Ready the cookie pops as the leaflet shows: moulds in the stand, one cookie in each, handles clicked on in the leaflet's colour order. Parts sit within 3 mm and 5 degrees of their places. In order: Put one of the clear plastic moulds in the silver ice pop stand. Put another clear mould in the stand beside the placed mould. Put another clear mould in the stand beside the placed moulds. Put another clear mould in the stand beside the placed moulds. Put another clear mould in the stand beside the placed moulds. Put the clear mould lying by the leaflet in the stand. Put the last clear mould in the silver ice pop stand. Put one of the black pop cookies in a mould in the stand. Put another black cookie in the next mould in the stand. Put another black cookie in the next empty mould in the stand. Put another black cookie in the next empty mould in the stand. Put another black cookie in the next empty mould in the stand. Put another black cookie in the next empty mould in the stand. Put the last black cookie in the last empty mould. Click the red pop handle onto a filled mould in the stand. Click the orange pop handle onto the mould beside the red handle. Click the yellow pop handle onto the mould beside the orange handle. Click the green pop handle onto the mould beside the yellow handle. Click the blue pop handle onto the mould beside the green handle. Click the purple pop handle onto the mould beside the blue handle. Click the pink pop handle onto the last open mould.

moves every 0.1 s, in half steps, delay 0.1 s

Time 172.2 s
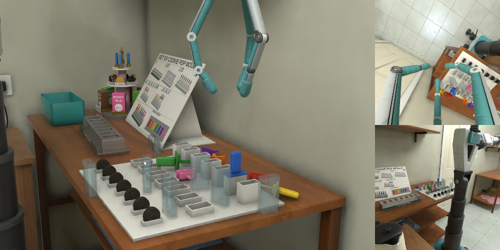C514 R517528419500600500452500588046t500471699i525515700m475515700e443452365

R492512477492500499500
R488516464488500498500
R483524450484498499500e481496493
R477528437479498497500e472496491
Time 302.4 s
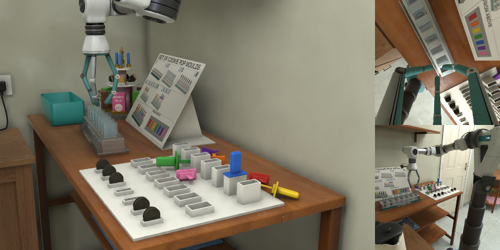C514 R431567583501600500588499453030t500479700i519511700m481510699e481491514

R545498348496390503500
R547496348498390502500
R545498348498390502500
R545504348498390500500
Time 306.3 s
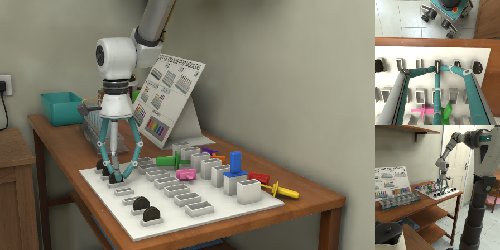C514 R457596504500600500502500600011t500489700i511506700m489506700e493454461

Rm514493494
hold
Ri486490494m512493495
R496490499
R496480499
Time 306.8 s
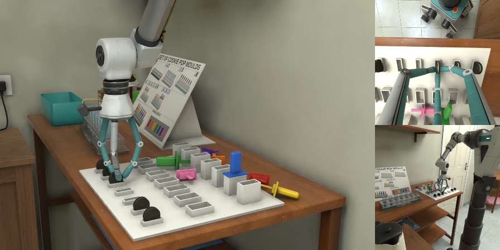C514 R457596504500600500502500600009t500491699i510506700m490506699e493454461

R496460503
R495444509
R489430528
R480424552500502500500
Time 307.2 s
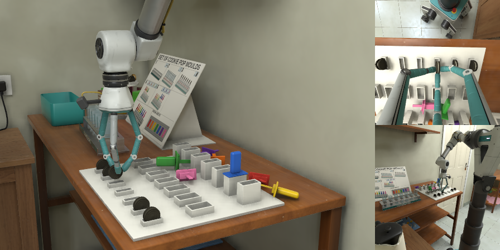C514 R457591505500600500502500600009t500491699i510506700m490506699e492450459

R472422584
R466424609500504500500
R462430626
R460440635500504500500
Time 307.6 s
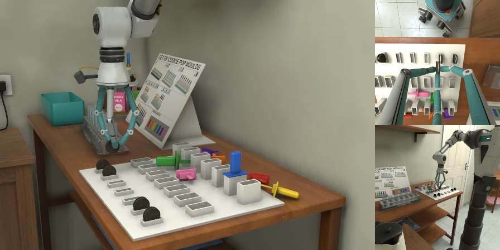C514 R453577518500600500503500600009t500491699i510506700m490506699e492450460

R459456639500504500500i487489494
R457472643
R456486645500504500500e493608615
R456492647
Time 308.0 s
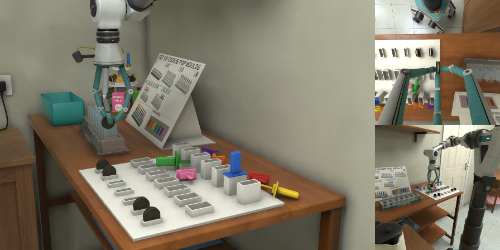C514 R446569542500600500506500600009t500491699i510506700m490506699e494467474

R454496648502504498500
R454498648502504498500
R454498648
R456498647502504500500
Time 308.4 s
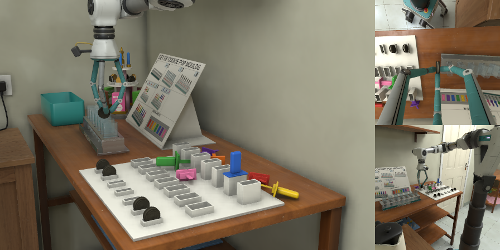C514 R439569568500600499508501600009t500491699i510506700m490506699e489485497

R456498647
R456498645504504499500
R455498643504504497500
R457498639504504497500
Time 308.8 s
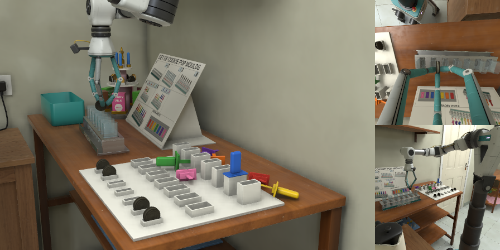C514 R431569595499600499510501599009t500491699i510506700m490506699e477494519

R463506620
R471512592502502500500
R483516556
R492514526
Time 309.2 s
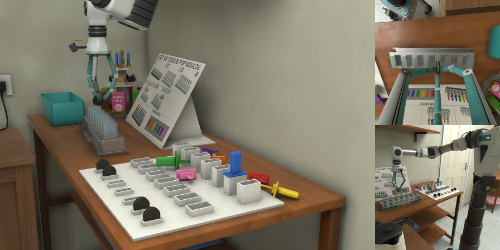C514 R424570617500600499512501599009t500491699i510506700m491506699e463496537

R497508507
R498504500
hold
hold
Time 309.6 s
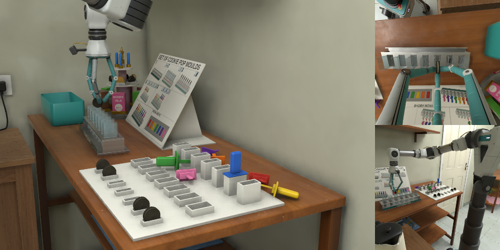C514 R423572621500600500512500599009t500491699i510506700m490506699e460497539

hold
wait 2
R499496496i487488494
R499496494
hold
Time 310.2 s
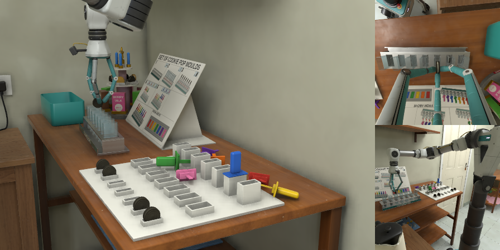C514 R423572621500600500512500599009t500490699i510506700m491506699e460497539

hold
hold
R495498497502502500500t500510497i488490495m510494496
R495500497504502499500t500508497i491492496m507495497
R495502495506502501500t500506498i492493497m505496498
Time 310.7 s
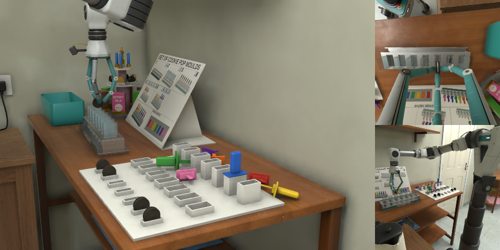C514 R423572621500600501513499599009t500490699i510506700m491506699e460497539

R493508495506502501500t500505498i494494497m503497499
R495518495m502498499
R495524497502502502500t500505499i495495498
R497524496t500504499
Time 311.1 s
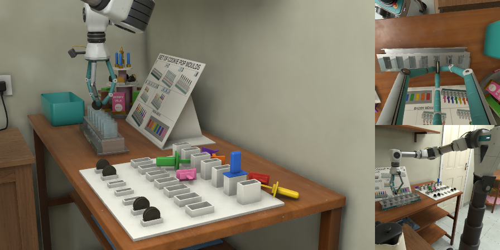C514 R423575620499600504514496599010t500489699i510506700m490506699e462498537

R498518498t500503499i497497498m502499499
Rt500501500i499499500m501500500
Rt500500499i501500500m499500500
Rt500499500i501500500m499501500
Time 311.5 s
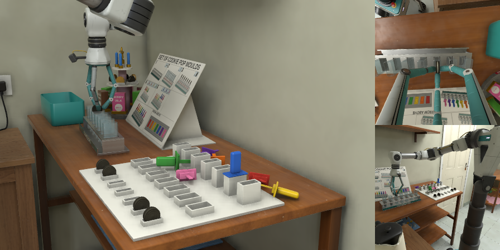C514 R423578621499600504514496599012t500489700i511506700m489506699e461499537

Rt500498500i501501500m498501500
Rt500497500i502501500m497501500
Rt500495500i503502500m496502500
Rm498501500
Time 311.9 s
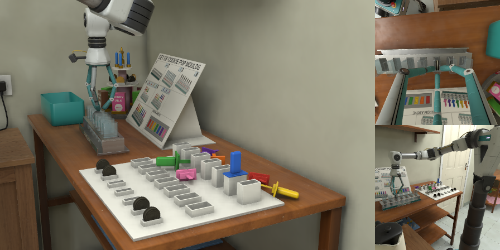C514 R423578620499600504514496599017t500486700i513507700m487507699e461499537

Rm499501500
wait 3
R497488496
R499478492t500498499i502501499m498501500
R504458475t500496499i503502499m496502500
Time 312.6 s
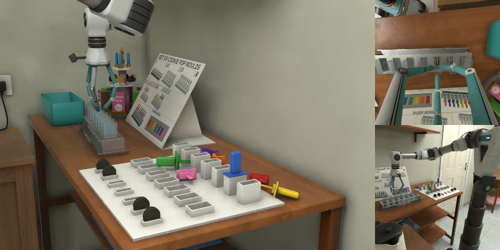C514 R423578620499600504514496599022t500483700i515509700m485509699e461499537

R510446452500498500500t500496500i503502500
R518444416
R527454384498496498500
R533472361
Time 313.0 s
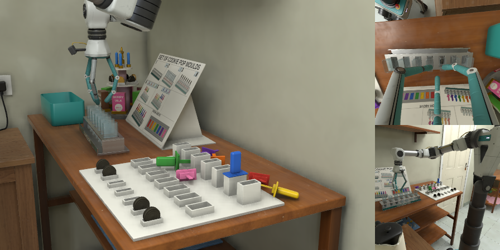C514 R425570613499600504514496599030t500478699i518510700m482511699e468496531

R538486350496496499500
R537494344496496501500
R536496342496494501500
R536496342496494501500
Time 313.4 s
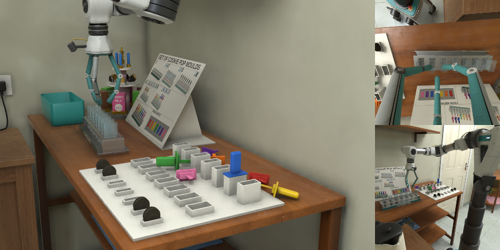C514 R432567588500600504512496599030t500478700i518511700m481511699e482491512

R536498342
R537500344496496501500
R537504344496496501500
R535516348496496501500
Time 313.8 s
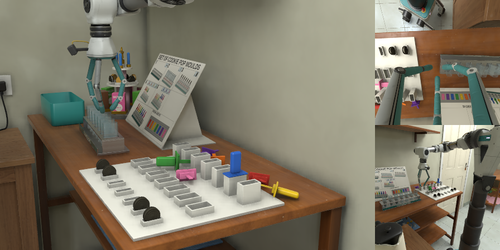C514 R439567560500600503509497600030t500478700i518511700m481511699e491479489

R534532352496496499500
R533554359496496499500
R531568369
R526572388498496500500
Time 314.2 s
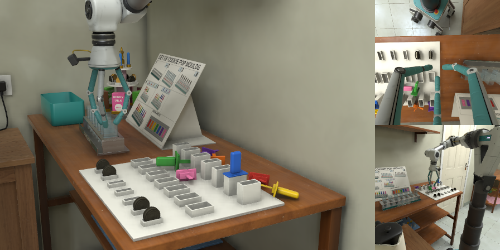C514 R446572534500600501506499600030t500478700i518511700m481511699e494462469

R520568412
R512552441
R505534469
R500516488
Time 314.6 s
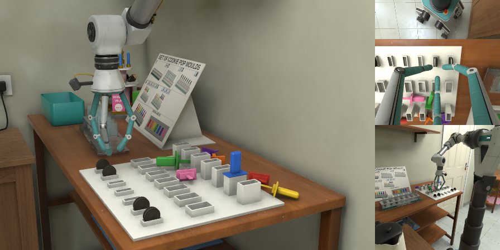C514 R450585518500600500504500600030t500478700i518511700m481511699e493455464

R497506496
hold
hold
hold
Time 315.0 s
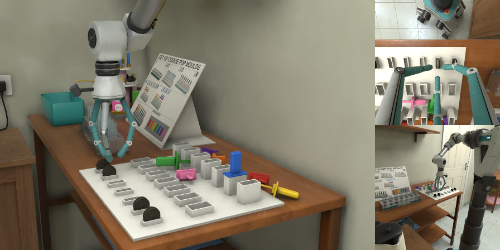C514 R451587516500600500504500600030t500478700i518511700m481511699e493456464

hold
hold
R498498500
hold
hold
R496498501
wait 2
R498502498
R496506499498498500500
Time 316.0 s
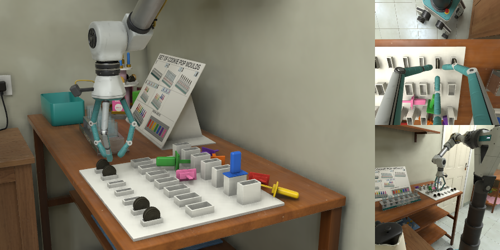C514 R451587517500600500504500600030t500478700i518511700m481511699e493456465

R496518499
R496528499
R498534498
R498536498t500503500i497498500m502499500
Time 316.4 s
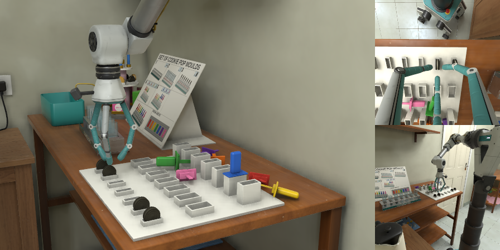C514 R450590517500600499503501600030t500478700i518511700m481511699e493459466

R498530498t500505500i495497500m504498500
R496520499t500505500
R496510499t500505500i495497500m504498500
Rt500505500i495497500m504498500
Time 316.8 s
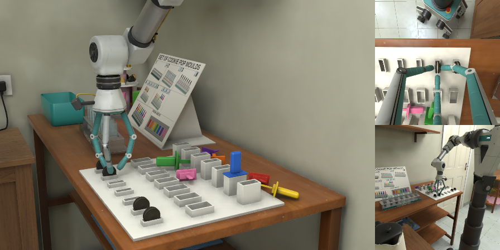C514 R450596516500600499504501600022t500483700i514508700m485509699e494463468

Rt500505500i495497500m504498500
Rt500505500i495497500m504498500
Rt500501499i497499499m501499499
Rt500505498i493496497m507496498
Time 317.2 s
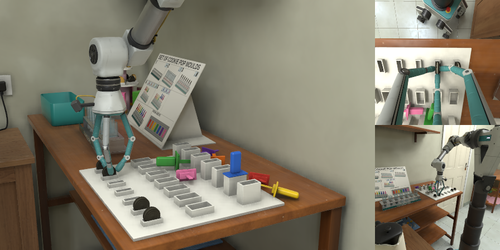C514 R450596516500600499503501600013t500488700i510506700m488507700e494463468

Rt500509496i488492494m512493495
Rt500511496i486491493m514492494
Rm513493495
R498496498
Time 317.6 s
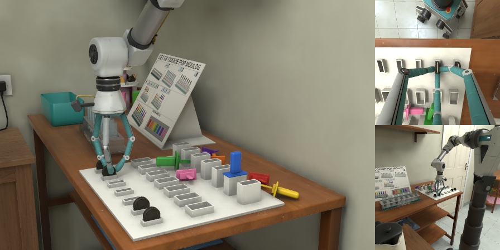C514 R450596516500600499503501600010t500489699i509505699m489506699e494463468

R498488498
R498476500
R496456503
R493440509
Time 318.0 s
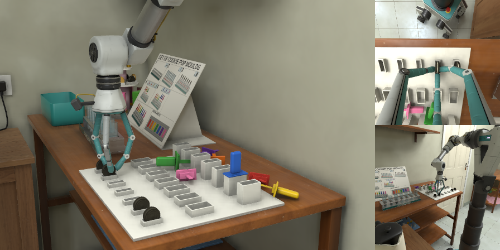C514 R450595517500600499503501600009t500489699i508505699m490506699e494462468

R489424530
R485416555
R476412587500502500500i488491495
R472416608
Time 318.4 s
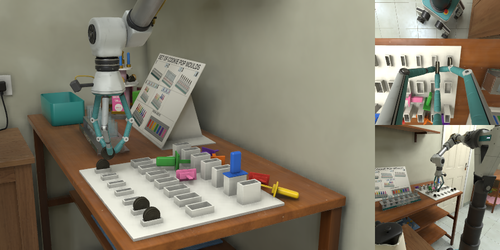C514 R449583521500600500504500600009t500489699i508505699m490506699e493457466

R466428625500504500500
R466444636500504500500
R463466644502504500500e491594601
R462482650502504500500
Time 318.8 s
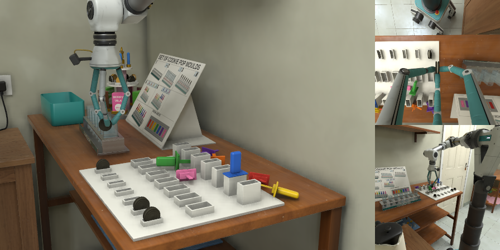C514 R444570542500600499505501600009t500489699i509505699m490506699e494469475

R463492652502504500500
R461496653502504498500
R462498650502504498500i487490494
R461498651502504498500
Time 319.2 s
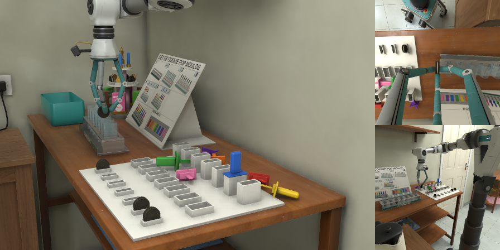C514 R438568569499600499508501600009t500489699i509505699m490506699e489485497

R462498650502504500500
R462500646502504500500
R469506627504504497500
R474512600504504497500
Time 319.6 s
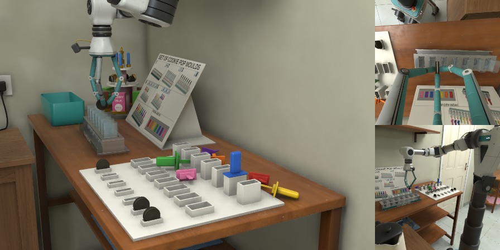C514 R432568596499600499510501599009t500489699i509505699m490506699e477494520

R484516560
R491516530
hold
hold
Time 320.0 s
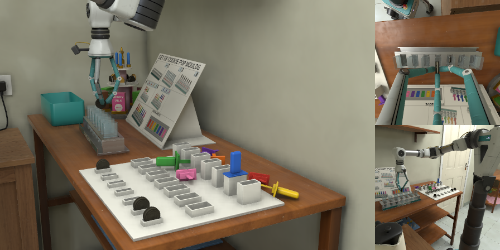C514 R428571610500600500512500599009t500489699i509505699m490506699e468496531

hold
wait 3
R497498496
hold
hold
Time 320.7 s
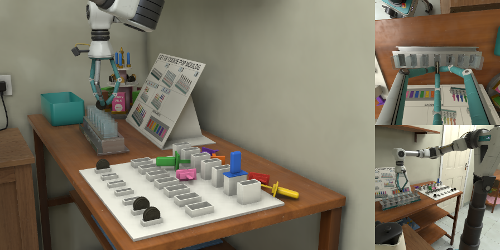C514 R428572611500600500512500599009t500489699i509505699m490506699e468497531

R495498495502500502500t500507498i491491496m508495497
R495500495t500505499i493493497m506496498
R495504493505502503500t500504499i494494497m504497498
R495510493507502503500t500504499i494495498m503498499
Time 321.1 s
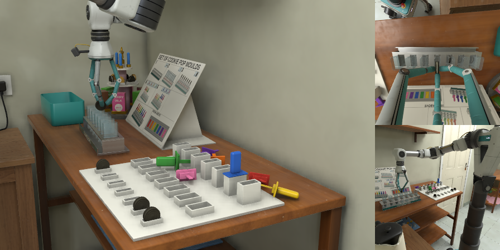C514 R428572610499600501512499599010t500488699i509504699m490506699e469497530

R495518495t500504499i495496498m502499499
R495524495t500503499m502499499
R495524497i496497498m501499499
R496518499t500502500i497497499m501499500
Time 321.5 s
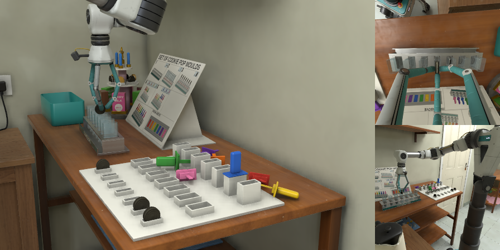C514 R427576610498600504513496599011t500487699i510505700m489506699e470498528

R498510498t500501500i499499500m501500500
Rt500499500i501500500m500501500
Ri501500500m499501500
Rt500498500i502501500m498501500
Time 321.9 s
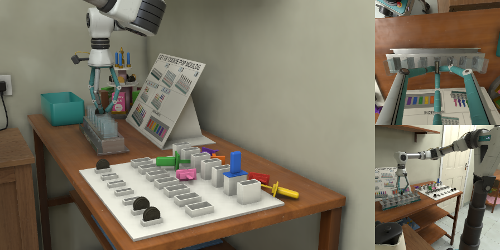C514 R427578610498600504513496599013t500486700i511505700m489507699e469499528

Rt500498500i502501500m497501500
Rt500497500i503501500
Ri503502500
hold
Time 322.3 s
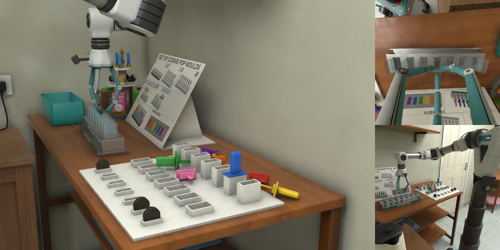C514 R427578610498600504513496599019t500483700i513507700m486508699e469499527

hold
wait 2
R497488496
R497478494t500498500i502502500m498502501
R501460480t500496500i504503500m496503501
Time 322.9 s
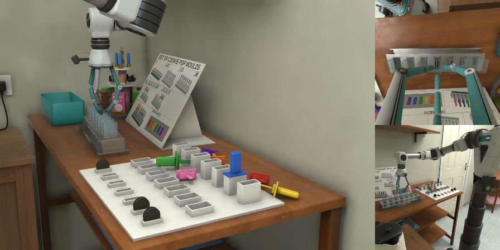C514 R427578610498600504513496599021t500483700i515508700m485508699e469499527

R506448461500498500500m496502500
R512444429
R518452402498496500500
R521470375496496499500i500500499
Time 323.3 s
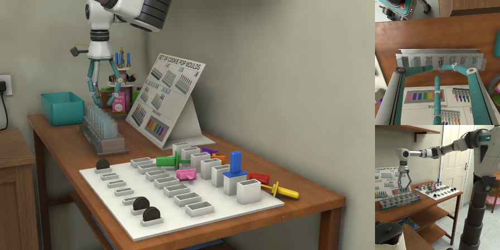C514 R428571604498600504512496599030t500479700i519511700m482510699e474496523

R525484360496496499500
R526494354496496499500
R528496351496496501500
R526498352496496501500
